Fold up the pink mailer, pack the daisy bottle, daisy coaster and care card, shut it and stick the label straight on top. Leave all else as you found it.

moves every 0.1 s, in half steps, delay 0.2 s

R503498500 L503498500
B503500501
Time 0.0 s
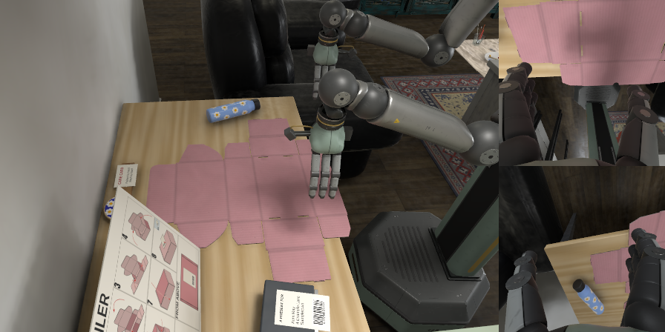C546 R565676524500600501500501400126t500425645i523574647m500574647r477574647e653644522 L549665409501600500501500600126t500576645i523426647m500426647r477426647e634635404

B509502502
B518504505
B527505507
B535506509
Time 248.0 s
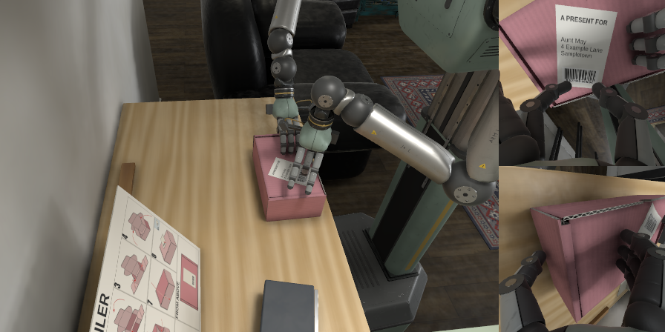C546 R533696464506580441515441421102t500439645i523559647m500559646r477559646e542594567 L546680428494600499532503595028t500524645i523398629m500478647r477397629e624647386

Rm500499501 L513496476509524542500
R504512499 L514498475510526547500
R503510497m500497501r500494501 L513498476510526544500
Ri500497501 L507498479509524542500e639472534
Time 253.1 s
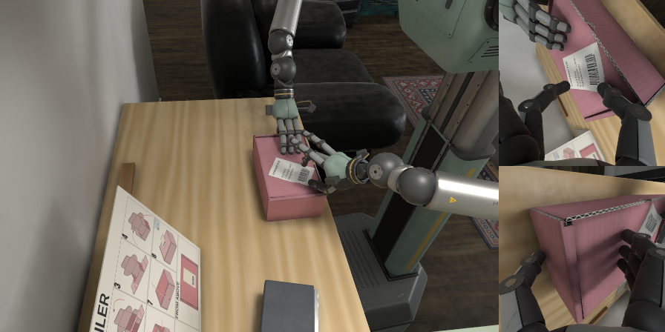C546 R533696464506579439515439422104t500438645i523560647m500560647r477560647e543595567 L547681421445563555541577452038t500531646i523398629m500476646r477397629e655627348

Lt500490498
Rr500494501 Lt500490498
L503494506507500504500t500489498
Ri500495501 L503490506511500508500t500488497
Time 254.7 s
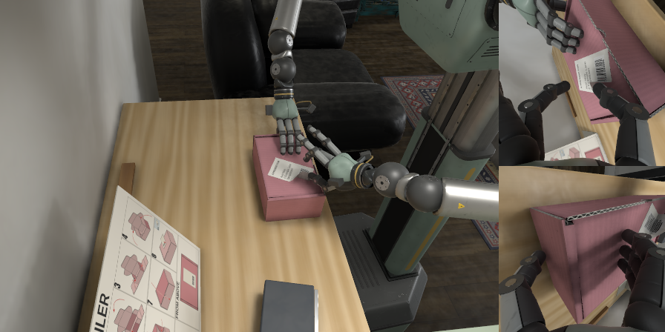C546 R533697464506579439515439422104t500439645i523561647m500560646r477560646e543595567 L548679423440551561533586461031t500525645i523398629m500476646r477397629e659626349

hold
hold
L497504503
L493508504499500501500
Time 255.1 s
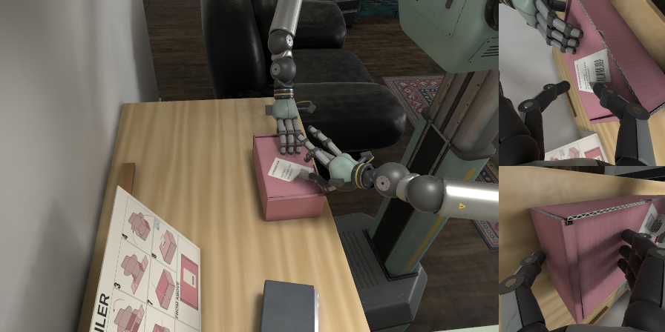C546 R533696464506579439515439422104t500439645i523560647m500560646r477560646e543595567 L548679423440551561533586461031t500525645i523398629m500476646r477397629e659626348

L496506504490506507500
L500504506482512516500
L500504506477516520500
L500506506476516521500
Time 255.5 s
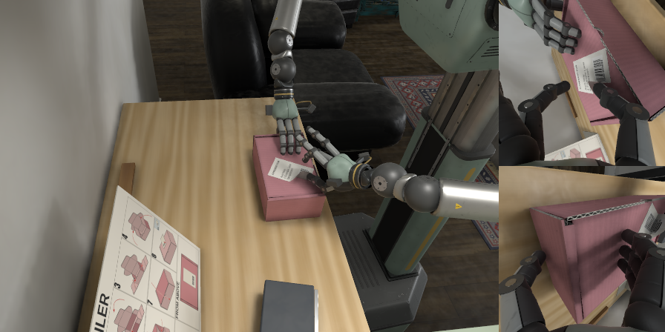C546 R533696464506579439515439422104t500439645i523560647m500560646r477560646e543595567 L547680423440551561532586459031t500525645i523398629m500476646r477397629e658627349

Rr500493502 L501506504477516520500
Rm500494502 L501504501477514520500
L503504503477514520500
L503504503477516520500
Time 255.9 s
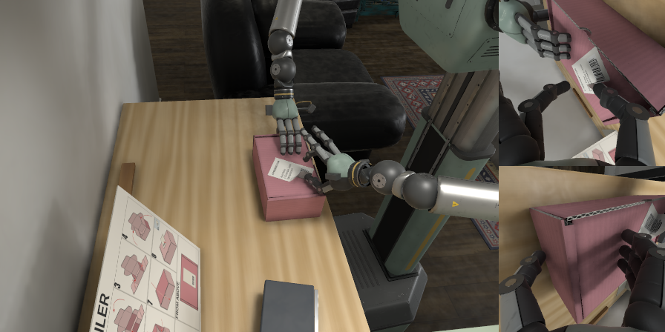C546 R533696464506579439515439422104t500439645i523560647m500560646r477560646e543595567 L547681425439553559511580441031t500525645i523398629m500476646r477397629e657627349

L504504501477516520500
L503506500477514520500
Rm500494501 L503506500477514520500
L503506500477516520500
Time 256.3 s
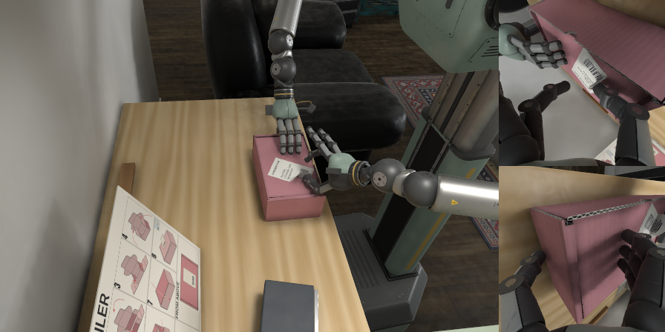C546 R533696464506579439515439422104t500439645i523560647m500560647r477560647e543595567 L547682425438554557492568427031t500525645i523398629m500476646r477397629e657627348

Rr500493501 L503506500477516520500
L503504500479514518500
L503502500486508511500
Rm500494501
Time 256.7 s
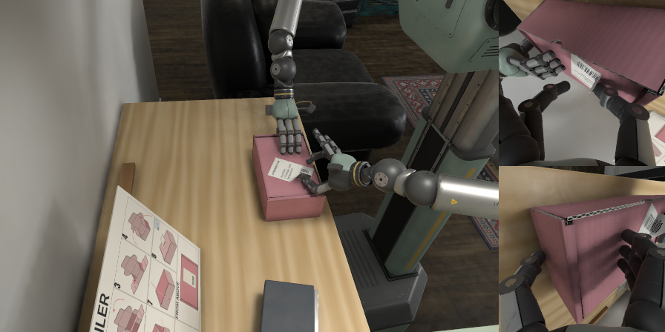C546 R533696464506579439515439422104t500439645i523560647m500560647r477560647e543595567 L547684425437554555473552419031t500525645i523398629m500476646r477397629e657626348

L501500501
hold
Lt500498500m500501500
Lt500495500m500504500
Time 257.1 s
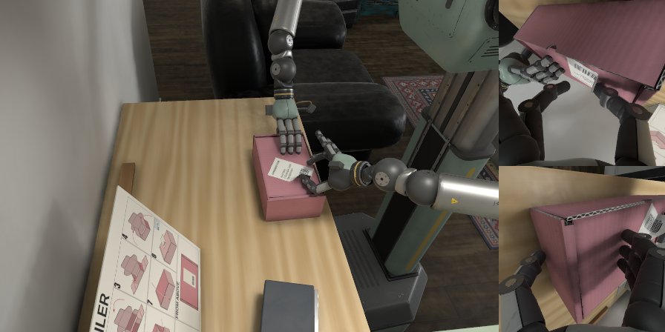C546 R533696464506579439515439422104t500438645i523560647m500560647r477560646e543595567 L548684425436555554468545417031t500525645i523398629m500476646r477397629e657626348

L500500497
L500502497t500495500m500504500
L499504496t500495500m500504500
L499504496t500495500m500504500
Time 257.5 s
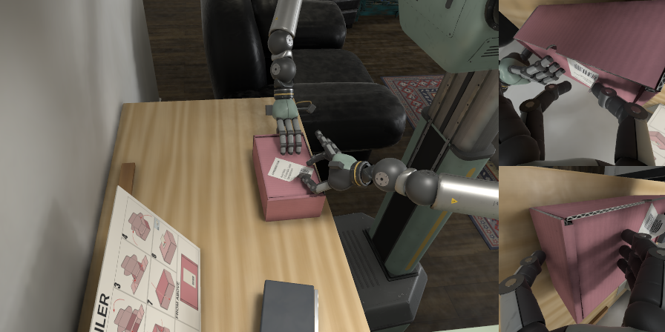C546 R533696464506579439515439422104t500438645i523560647m500560646r477560646e543595567 L548685425436555554468545417026t500522645i523398629m500478646r477397629e657626348

L499504496t500495500m500504500
Rr500494502 L500504494t500495500m500504500
L499502493t500495500m500504500
L499502493t500495500m500504500
